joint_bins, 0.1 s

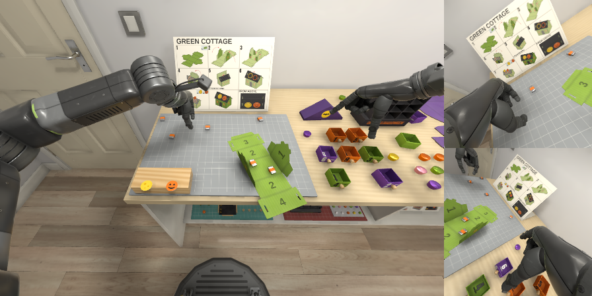R joints 86 76 -64 98 103 -72 -6, 473 -365 181, -7 13 -99, 87 49 0, 72, tips 15 -12 123, 15 106 124, 6 44 75, -10 40 66, -21 39 60. L joints 91 38 -79 105 58 -79 70, 541 100 129, 0 -12 -99, -100 0 0, 19, tips 15 -23 124, 15 -71 125, 6 -43 74, -10 -40 66, -21 -39 59. Torso joints 257. Base. Head 0 45. Camera 109 -1 492, 65 0 -76, 0 -100 0

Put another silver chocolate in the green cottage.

128 128 128 128 128 128 128 191 128 128 128 128 128 128 128 128 128 128 128 128 128 128 128 126 135 126 123 130 138 113 51 128 128 128 128 128 128 128 128 128 128 128 128 128 128 128 128 128 128 128 128 128
